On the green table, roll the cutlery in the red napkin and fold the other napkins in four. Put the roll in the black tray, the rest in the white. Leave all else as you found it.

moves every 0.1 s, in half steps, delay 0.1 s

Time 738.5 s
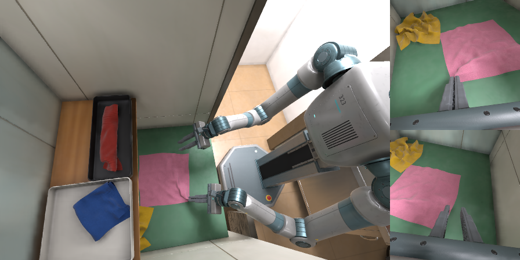C565 R507741333435575486480500598029e620726377 L522756268434575504505500600002e642722231

hold
L498498502
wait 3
L502498502
L501496504
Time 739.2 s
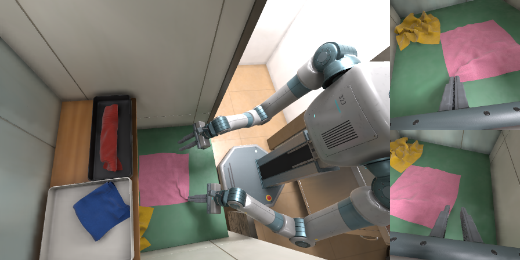C565 R507741333435575486480500598029e620726377 L521756268434575504505500600002e642722231

L497492507e498506519
L492486510500500502500e501512543
L490482510499500504500e508520568
L489482508499500504500e512524585
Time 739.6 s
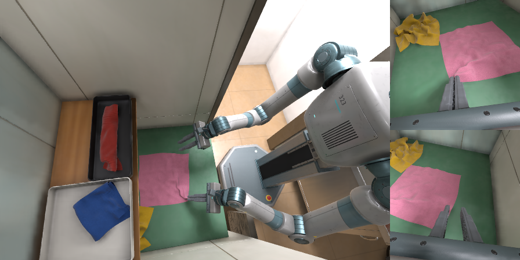C565 R507741333435575486480500598029e620726377 L520755269433574504505499600002e642723234

L495486503e515524599
L502494498e518520605
R500498502 L509502494e517514601
L513508493498498498500e517510588
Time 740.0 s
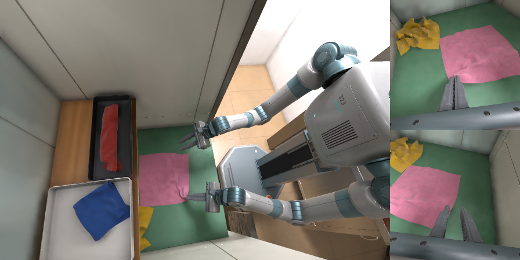C565 R507741333435575486480500598029e620726377 L519753269432574504506499600002e645727250

L513508493e511506569
L511506496e505502544
Le500500520
hold
